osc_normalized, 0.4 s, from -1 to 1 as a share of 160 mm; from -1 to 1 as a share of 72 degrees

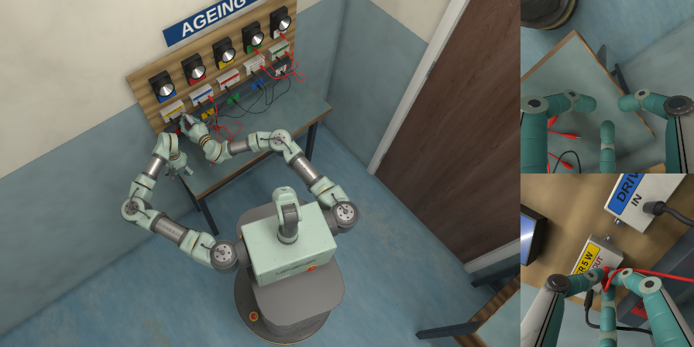R 708 217 1017, 94 35 -1, -1 0 -100, 5, tips 0 -12 146, 7 6 145, -7 6 145. L 525 303 892, 0 1 -100, -20 98 1, 30, tips 0 22 133, 20 -11 132, -20 -11 133. Base. Camera -291 160 2298, 44 -12 -89, -32 -95 -3

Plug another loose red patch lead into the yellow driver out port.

[-0.036, -0.004, 0.005, 0.000, 0.000, 0.000, 0.78, 0.000, 0.000, 0.000, 0.000, 0.000, 0.000, 0.000, 0.000, 0.000, 0.004, 0.001, -0.003, 0.000, 0.000, 0.000, 0.58, 0.000, 0.000, 0.000, 0.000, 0.000, 0.000, 0.000, 0.000, 0.000, -0.003, -0.001, 0.000]
